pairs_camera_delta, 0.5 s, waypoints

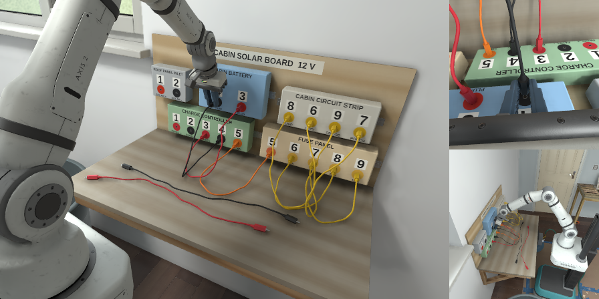R -41 -162 1002, 12 63 77, -90 -25 35, 15. Camera 547, 6 -88 -48

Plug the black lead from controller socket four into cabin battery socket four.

position x=+11 y=-9 z=+20 rotation rx=-0.2 ry=-0.6 rz=-0.3 grip=-15
